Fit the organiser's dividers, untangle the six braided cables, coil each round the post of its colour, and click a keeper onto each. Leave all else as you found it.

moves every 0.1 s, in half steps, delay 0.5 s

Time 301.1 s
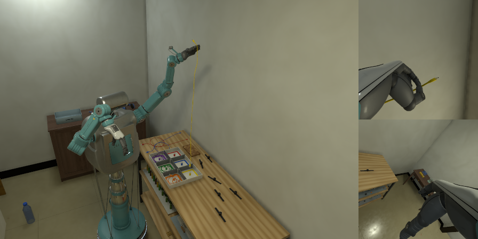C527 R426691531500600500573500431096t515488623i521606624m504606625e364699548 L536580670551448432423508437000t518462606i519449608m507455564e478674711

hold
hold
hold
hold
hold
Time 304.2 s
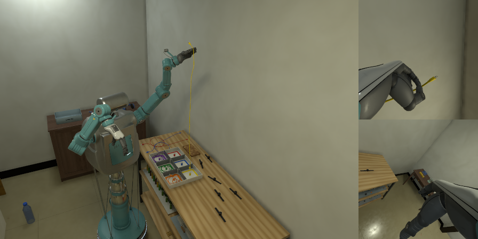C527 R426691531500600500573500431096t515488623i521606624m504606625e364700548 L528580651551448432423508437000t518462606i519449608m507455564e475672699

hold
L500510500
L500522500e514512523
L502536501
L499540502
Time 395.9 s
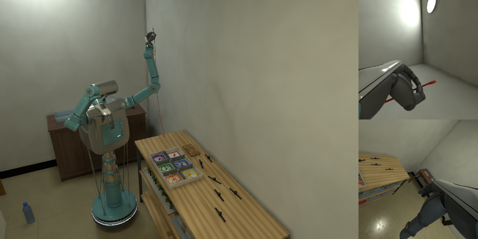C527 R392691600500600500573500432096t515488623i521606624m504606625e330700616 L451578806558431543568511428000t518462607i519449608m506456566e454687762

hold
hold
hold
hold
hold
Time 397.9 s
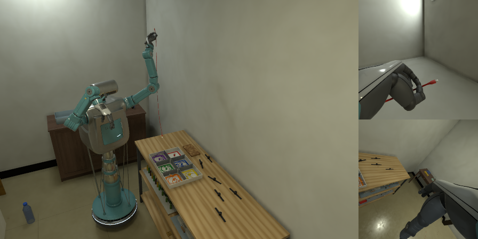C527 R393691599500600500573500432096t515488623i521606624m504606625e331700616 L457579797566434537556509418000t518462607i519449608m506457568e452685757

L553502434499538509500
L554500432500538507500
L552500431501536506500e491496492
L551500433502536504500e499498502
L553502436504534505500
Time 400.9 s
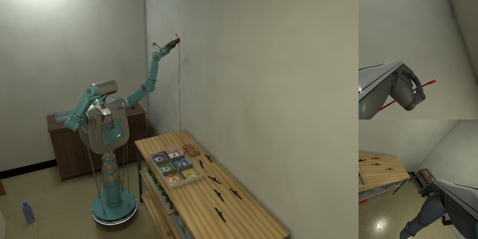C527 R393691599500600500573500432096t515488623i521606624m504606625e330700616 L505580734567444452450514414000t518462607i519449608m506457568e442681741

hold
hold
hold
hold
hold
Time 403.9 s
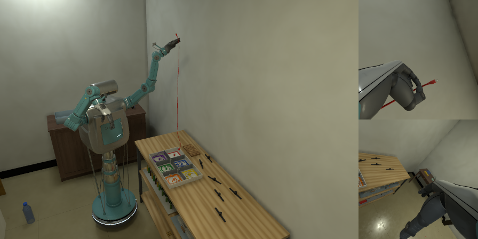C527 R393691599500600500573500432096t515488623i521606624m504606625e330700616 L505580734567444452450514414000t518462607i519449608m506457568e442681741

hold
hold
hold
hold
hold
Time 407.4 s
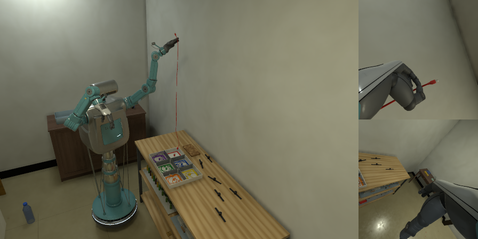C527 R393691599500600500573500432096t515488623i521606624m504606625e330700616 L502580740567444452450514414000t518462607i519449608m506457568e444682741

L493502519
L495500520
L495500520
L493500519
L493502519
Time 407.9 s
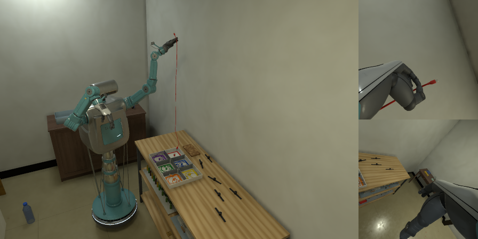C527 R393691599500600500573500432096t515488623i521606624m504606625e330700616 L501580745567444452450514414000t518462607i519449608m506457568e445683742

L492500516
L495500511
hold
hold
L500500500
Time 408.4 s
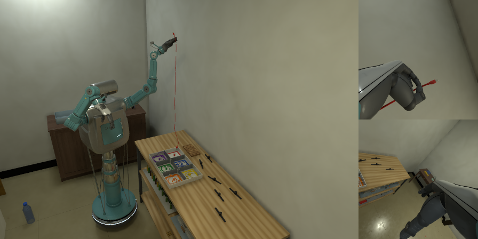C527 R393691599500600500573500432096t515488623i521606624m504606625e330700616 L499581750567444452450514414000t518462607i519449608m506457568e446684743

hold
hold
hold
hold
L500514500
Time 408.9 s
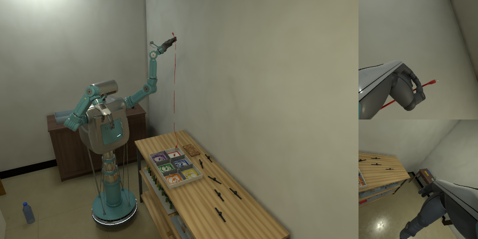C527 R393691599500600500573500432096t515488623i521606624m504606625e330700616 L498581752567444452450514414000t518462607i519449608m506457568e446684744

L500530500
L502546501e530548490
L503552499
L506546499
L508534495498502499500
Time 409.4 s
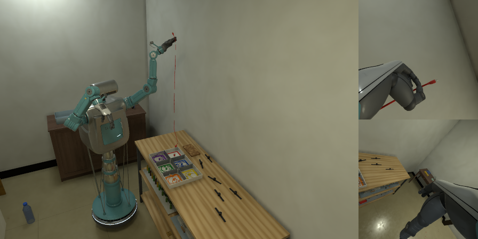C527 R393691599500600500573500432096t515488623i521606624m504606625e330700616 L498581752567444452450514414000t518462607i519449608m506457568e446684744

L512524491497504498500
L520520486497504498500
L525520478496504500500
L526522474496504500500
L520520472494504499500
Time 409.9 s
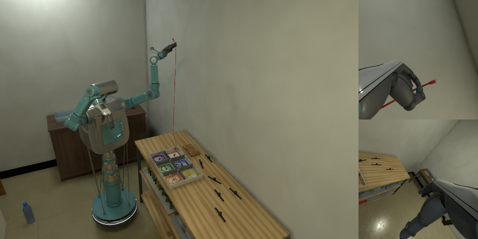C527 R393691599500600500573500432096t515488623i521606624m504606625e330700616 L499592752567444452450514414000t518462607i519449608m506457568e452694741

L517518473494504499500
L513516475494504499500
L513516475496502500500
L510512476494500501500e501514494
L509512475494498501500e504512498
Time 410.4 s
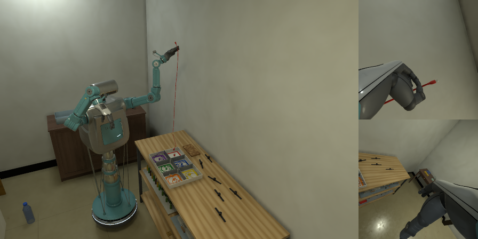C527 R393691599500600500573500432096t515488623i521606624m504606625e331700616 L504598747564441452447511416000t518462607i519449608m506457568e454702737

L509512477494496501500e502512497
L509514477497496501500e502514497
L510518476499494502500e501514494
L512520477499492502500
L511524479499490502500
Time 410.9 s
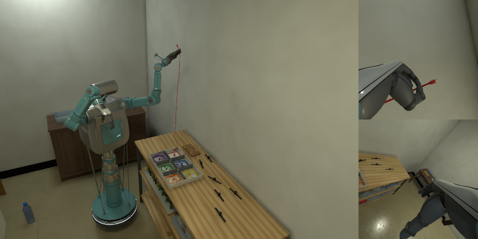C527 R393691599500600500573500432096t515488623i521606624m504606625e330700616 L507602740564438454446507416000t518462607i519449608m506457568e455706735

L511530479500488500500e507528497
L509536477503488499500e511536502
L506540478504486498500e513542506
L499544476505486496500e512546500
L491548473507484497500e507548497
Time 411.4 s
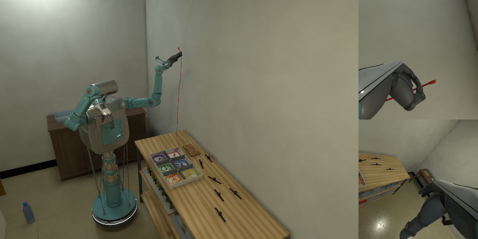C527 R393691599500600500573500432096t515488623i521606624m504606625e331700616 L510606735566438459451505413000t518462607i519449608m506457568e455709733

L483552473507484497500
L474554474508482495500
L466558475509480496500
L460558473508480498500i501504498
L453556473504478500500m500499500e492548490
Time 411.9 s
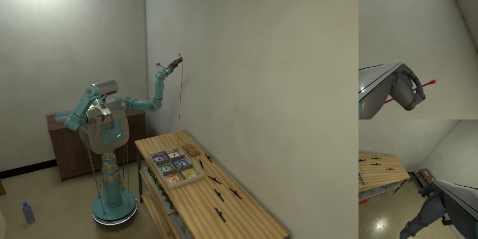C527 R393691599500600500573500432096t515488623i521606624m504606625e331700616 L511616730570438465462508408000t518462607i519449608m506457568e457718733

L442554472502476501500t500495497i501505497m500499499e495538497
L427550474496474502500m500499498e497524501
L414548480492474505500m500500498e494514494
L397546495489472507500m500500498e493502489
L386544514483470508500e495492490
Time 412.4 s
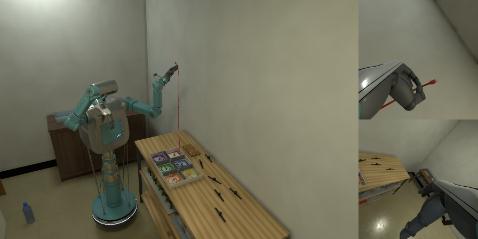C527 R393691599500600500573500432096t515488623i521606624m504606625e330700616 L503631723574439473478516404000t518462607i519449608m506457568e457733731

L382542543477468507500e491490485
L387540569474468508500e489494484
L402542595471468508500e495496492
L420542615470468507500e506496509
L446542634470470507500e509510515
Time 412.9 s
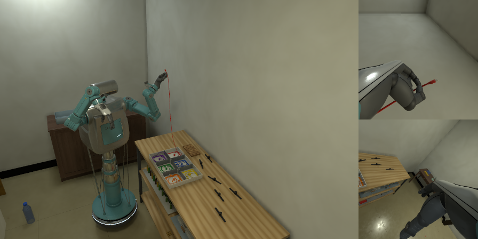C527 R393691599500600500573500432096t515488623i521606624m504606625e331700616 L481644719580441495501510400000t518462607i519449608m507456565e455740729

L472542645472472507500e509524520
L504544650474474508500e509538524
L533544649479476508500
L555538632487480510500
L565532608492486514500
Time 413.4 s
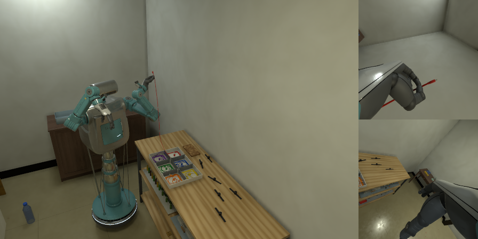C527 R393691599500600500573500432096t515488623i521606624m504606625e330700616 L455657746580450533530485406000t518462607i519449608m507456565e455739729

L558522573495492516500
L539514543499498516500
L521506520
Lt500496498i501504498
Lm500500501
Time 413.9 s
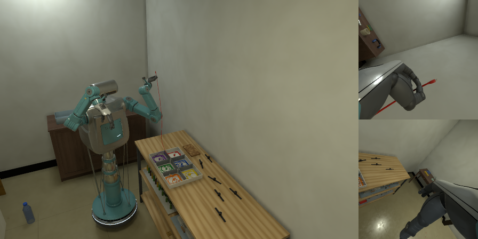C527 R393691599500600500573500432096t515488623i521606624m504606625e330700616 L460667778576462553546474415000t518462607i519449608m507456565e458747738

Li500503498m500500502
hold
Lm500500502
hold
hold
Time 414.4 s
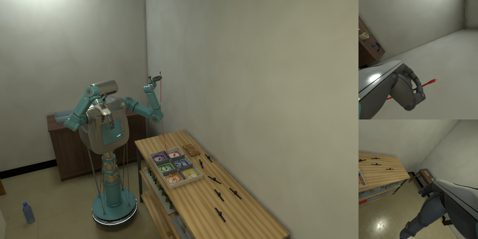C527 R393691599500600500573500432096t515488623i521606624m504606625e330700616 L467670787578469555550477416000t518462607i520449608m507456565e460750745

hold
hold
hold
hold
hold
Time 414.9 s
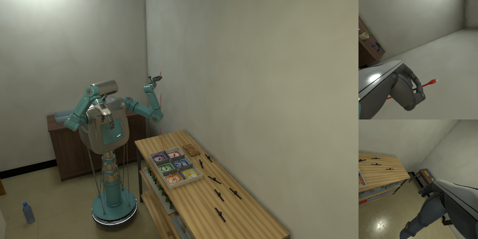C527 R393691599500600500573500432096t515488623i521606624m504606625e330700616 L467670787578469555550477416000t518462607i519449608m507456567e460750745

hold
hold
hold
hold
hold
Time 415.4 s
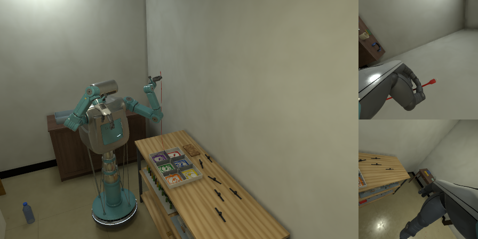C527 R393691599500600500573500432096t515488623i521606624m504606625e331700616 L467670787578469555550477416000t518462607i519449608m507456567e460750745

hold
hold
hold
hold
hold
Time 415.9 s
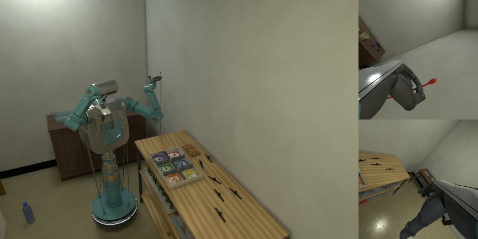C527 R393691599500600500573500432096t515488623i521606624m504606625e331700616 L467670787578469555550477416000t518462607i519449608m507456567e460750745

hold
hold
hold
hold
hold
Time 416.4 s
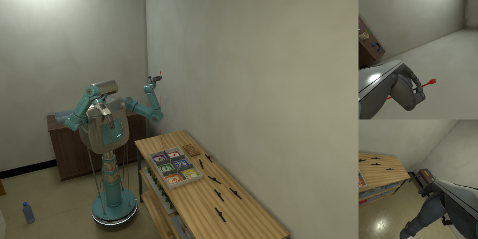C527 R393691599500600500573500432096t515488623i521606624m504606625e331700616 L467670787578469555550477416000t518462607i519449608m507456567e460750745

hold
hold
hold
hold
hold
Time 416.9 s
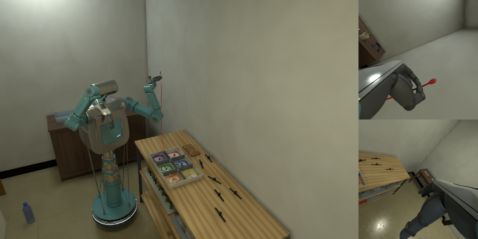C527 R393691599500600500573500432096t515488623i521606624m504606625e331700616 L467670787578469555550477416000t518462607i519449608m507456567e460750745

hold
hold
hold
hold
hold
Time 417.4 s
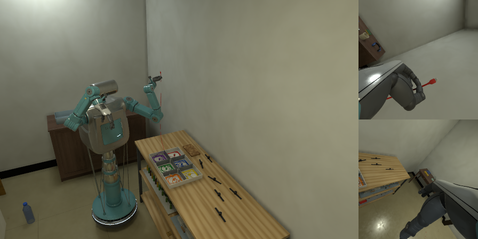C527 R393691599500600500573500432096t515488623i521606624m504606625e331700616 L467670787578469555550477416000t518462607i519449608m507456567e460750745

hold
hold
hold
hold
L514504508502504508500
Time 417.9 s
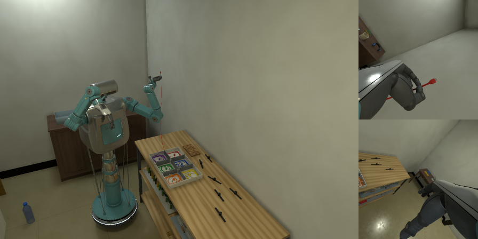C527 R393691599500600500573500432096t515488623i521606624m504606625e330700616 L467670787578469555550477416000t518462607i519449608m507456567e460750745

L531508522505510515500
L566518538507516519500
L600528547508520517500e504536547
L636538542508528514500e498546553
L661544528504534512500e494544544
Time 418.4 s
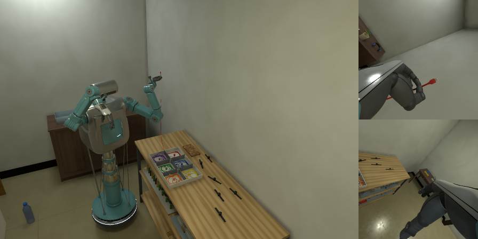C527 R393691599500600500573500432096t515488623i521606624m504606625e330700616 L468670787579470554550478416000t518462607i519449608m507456567e460751745

L669548503502540508500i501504498e492534528
L668548479499546506500i501504497e493524515
L659548455493552503500t500495497i501505497m500500499e493512503
L649550434491556504500m500500498e495506497
L631550414488562504500e497504493
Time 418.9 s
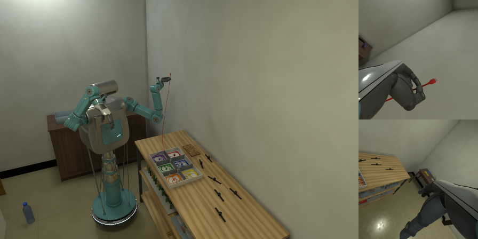C527 R393691599500600500573500432096t515488623i521606624m504606625e330700616 L492677796590478538536489407000t518462607i519449608m507456567e460757753

L618550396486566503500m500500498e498502492
L599548378486570503500e498502492
L581548364486572503500e497504493
L558550352487574502500e495508497
L536550342489576503500e494510501
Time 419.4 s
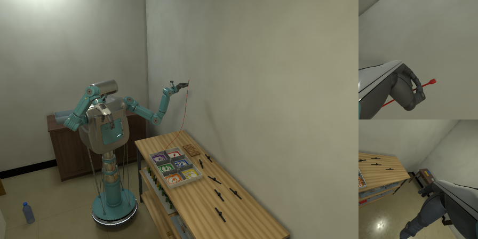C527 R393691599500600500573500432096t515488623i521606624m504606625e330700616 L534689786599483497495486401000t518462607i519449608m507456566e459762756

L509550332490580501500e492514505
L484550328491580499500e491518506
L454550326493580496500
L427550328493580493500
L394550336491580492500
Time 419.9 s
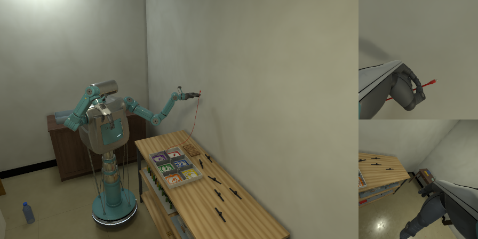C527 R393691599500600500573500432096t515488623i521606624m504606625e331700616 L555703746575481437434474429000t518462607i519449608m507456565e458764755

L364548351492576490500
L331546377491572488500
L306544407490570487500
L290546448487564487500
L284546492487558487500e416584542
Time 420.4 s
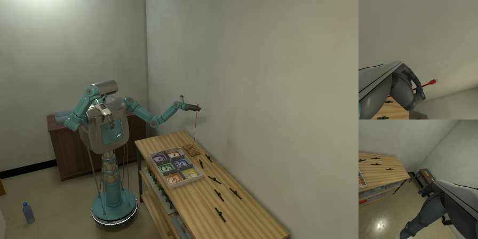C527 R393691599500600500573500432096t515488623i521606624m504606625e330700616 L544714706523474406405474483000t518462607i519449608m507456565e455768755

L291546538488550485500e409582571
L306546578488544485500
L335546619486536484500e398556616
L367544648486528484500
L410540670488518485500
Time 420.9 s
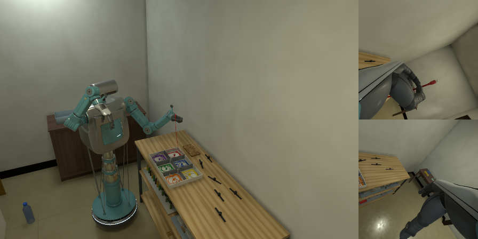C527 R393692599500600500573500432096t515488623i521606624m504606625e331700616 L490727682461466415412487545000t518462607i519449608m507456565e436789756

L449540682490510487500
L487542685490500489500
L517544682491490492500
L543546674491480495500
L565550669493472500500
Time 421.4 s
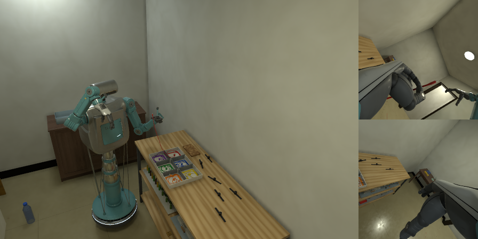C527 R393691599500600500573500432096t515488623i521606624m504606625e330700616 L451738714437464431426503567000t518462607i519449608m507456565e409802782

L590554659492462505500
L616558647494452510500
L645556622492444514500
L671554593492440516500
L691552552490436520500
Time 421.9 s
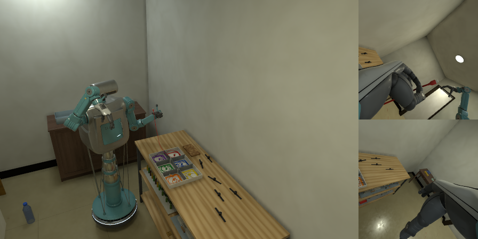C527 R393691599500600500573500432096t515488623i521606624m504606625e330700616 L456749759445462426418511556000t518462607i519449608m507456565e397800798

L702552511489434521500
L701550464487436525500
L688548428487440525500
L655542405487446525500
L616534400488454523500e536496395
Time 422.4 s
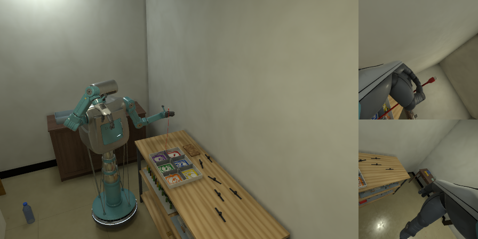C527 R393691599500600500573500432096t515488623i521606624m504606625e330700616 L496763787490452413401503510000t518462607i519449608m507456565e412796800

L572524417490466524500e512500423
L541516445491476523500
L517508473
L506502490499496506500t500496498i501504498
Li501503498m500500502
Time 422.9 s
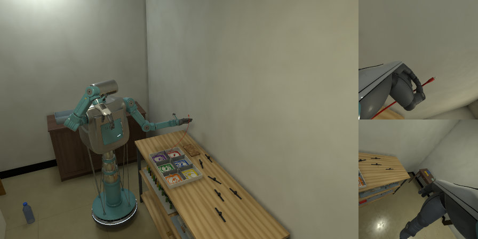C527 R393691599500600500573500432096t515488623i521606624m504606625e330700616 L538773775537445425407484467000t518462607i519449608m507456565e429795781

L500500500
Lm500500502
Lm500500502
hold
hold
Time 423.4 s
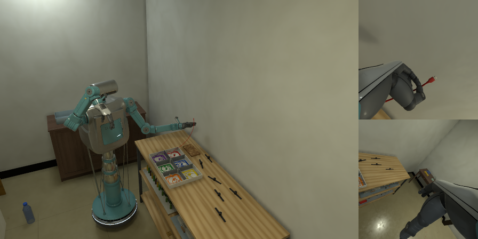C527 R393691599500600500573500432096t515488623i521606624m504606625e330700616 L547775766553447434415471455000t518462607i519449608m507456565e430795770

hold
L508504484500500507500
L517510461501504514500
L526518427504510517500
L532528395507518516500
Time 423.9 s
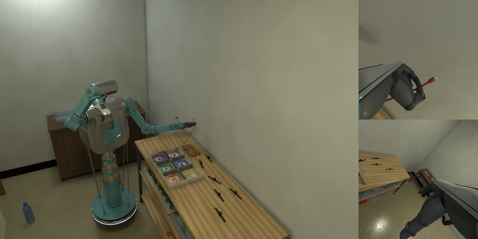C527 R393691599500600500573500432096t515488623i521606624m504606625e330700616 L546775766553447434415471455000t518462607i520449608m507456568e430795770

L525536360509524515500
L505542339512530515500
L476546333513536513500i500504498
L450546340513540513500m500500499
L420546355513544513500t500495497i501505497
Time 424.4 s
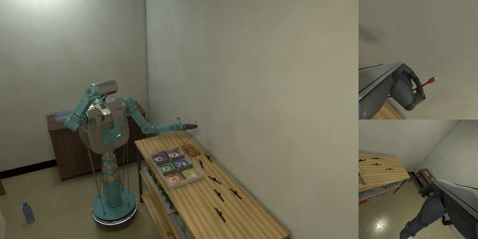C527 R393691599500600500573500432096t515488623i521606624m504606625e330700616 L551778755555453430416464459000t518462607i520449608m507456568e431794771

L396546371513546513500m500500498
L376546396514548511500m500500498
L363546421512548512500
L357548454509546515500m500500499e444534553
L357548485507542519500e441530565
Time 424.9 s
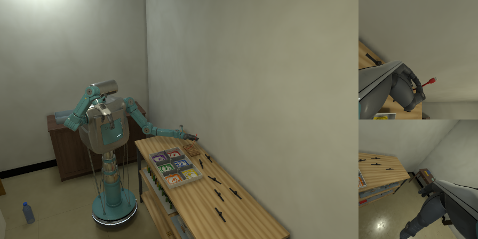C527 R393691599500600500573500432096t515488623i521606624m504606625e330700616 L546790713536467413412457481000t518462607i519449608m507456567e436790762

L366548519509536524500m500500499
L377546544511530528500
L386546571517522534500
L396546596525516536500
L413542630540512534500
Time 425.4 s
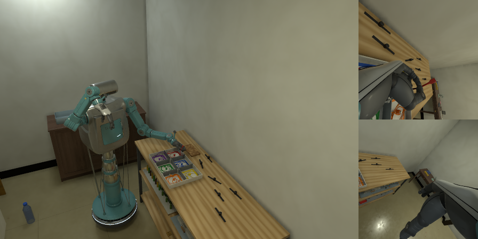C527 R393692599500600500573500432096t515488623i521606624m504606625e330700616 L512803691501479402416446511000t518462607i520449608m507456565e425798767

L437536656554512526500
L485530681565516509500
L538526686571524492500
L605520649565532470500
L650514592556538450500
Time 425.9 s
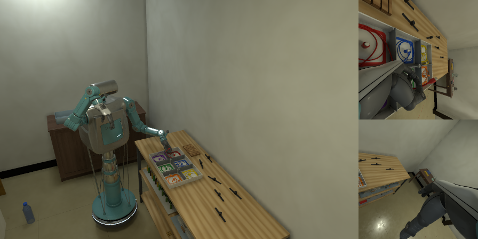C527 R393691599500600500573500432096t515488623i521606624m504606625e331700616 L481816707486492401439423515000t518462607i520449608m507456564e409801790

L652512516539542437500
L621514457523544432500
L564518427510542434500
L515520427502538440500
L479522447500532451500
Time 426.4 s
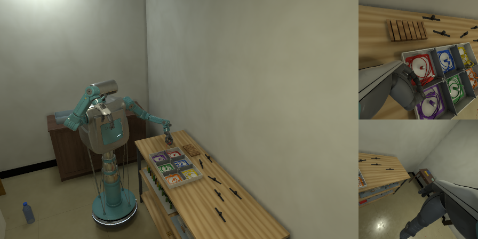C527 R392691599500600500573500432096t515488623i521606624m504606625e330700616 L488825748472546416434427482000t518462607i520449608m507456564e416783818

L464524471501528461500
L461524490505524473500i500504497
L465524500510522480500t500497498i500503498m500500501
L474522505516522486500m500500502
L481518507520524491500m500500503
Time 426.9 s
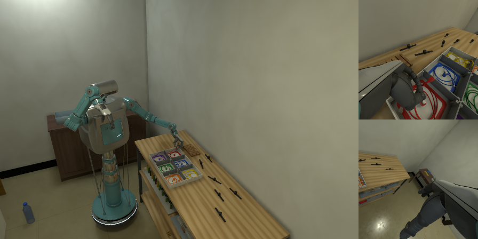C527 R393691599500600500573500432096t515488623i521606624m504606625e330700616 L506832737479573435403478507000t518462607i520449608m507456564e430784807

L491514506522526495500
L500512504523528498500
L507508500523530498500
L514506497520528498500
L515504491515524498500
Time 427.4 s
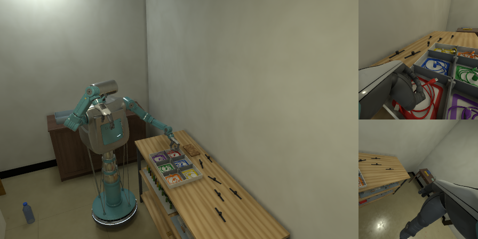C527 R393691599500600500573500432096t515488623i521606624m504606625e331700616 L498838737480583448404493526000t518462607i519449608m507456566e427784810

L515504488511522497500
L515504483506516499500
L514504481501510498500
L514502478498504499500
L511502479496500500500
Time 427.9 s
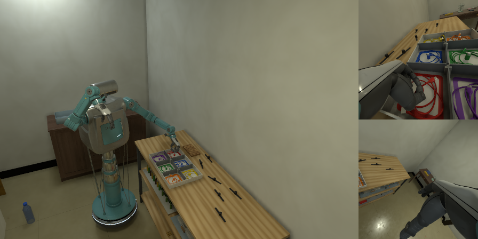C527 R393691599500600500573500432096t515488623i521606624m504606625e331700616 L500841737472591468412489546000t518462607i520449608m507456567e434780807

L511502479491498499500
L508504484491494499500
L507502488489492498500
L504502493488492500500
hold
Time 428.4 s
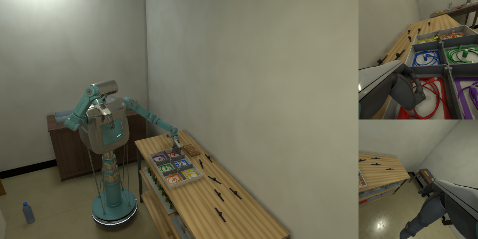C527 R393691599500600500573500432096t515488623i521606624m504606625e331700616 L503842733470592474417489555000t518462607i520449608m507456567e440780800

hold
hold
hold
hold
Li500502498m500500501
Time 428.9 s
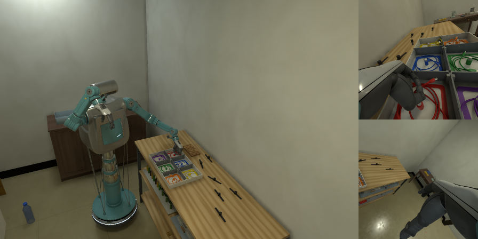C527 R393691599500600500573500432096t515488623i521606624m504606625e331700616 L505842729472589464414494551000t518462607i520449608m507456567e439782797

Lt500500499i500497499m500501503
Lt500504499i499492499m500500502
Lt500506500i499491500m500500502
Lm500500502
hold
